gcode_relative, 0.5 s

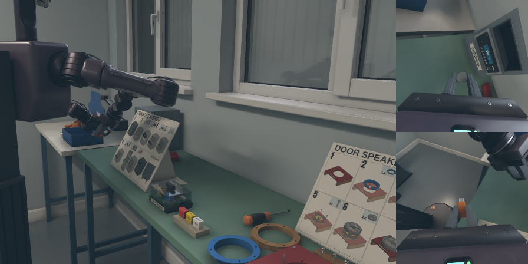R 372 -29 172, -4 67 -74, 100 5 0, 17. L 578 106 124, 73 -29 -62, 28 -69 66, 25. Base. Camera -796 -1097 498, 88 42 -20, 44 -90 2

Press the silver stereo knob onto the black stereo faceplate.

T1 G91 G1 X0.0 Y0.0 Z0.0 A0.0 B0.0 C0.0 S0.3
T2 G91 G1 X75.5 Y-3.2 Z-0.8 A-28.8 B2.6 C28.1 S0.4
